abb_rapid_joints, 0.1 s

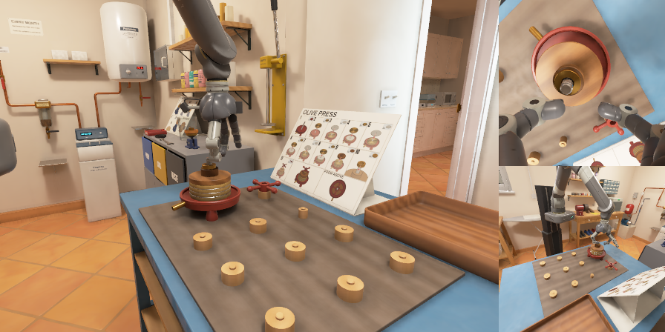R joints 27 38 25 102 -35 50 -32, 611 -65 153, 2 1 -100, 88 47 2, 42, tips 0 -34 158, 30 125 157, 0 32 160, -30 125 157. Torso joints 875. Base. Camera 21 -589 324, 79 57 -24, 58 -81 -1
MoveAbsJ [26.6,38.1,25.1,102.1,-34.5,50.5,-32.2], vmax, fine, tool0;
g_MoveTo 42.5;
Set_thumb [0.0,-34.2,157.7];
Set_index [30.3,124.6,157.0];
Set_middle [0.0,31.6,159.6];
Set_ring [-30.3,124.6,156.8];
Set_torso [875.0];
Set_base [0.0,0.0,0.0];

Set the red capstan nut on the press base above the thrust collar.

MoveAbsJ [24.7,44.5,23.2,92.0,-35.8,55.1,-34.0], vmax, fine, tool0;
g_MoveTo 42.3;
Set_thumb [0.0,-34.1,157.8];
Set_index [30.3,124.7,157.5];
Set_middle [0.0,31.1,159.5];
Set_ring [-30.3,124.1,157.4];
Set_base [0.1,0.0,0.0];
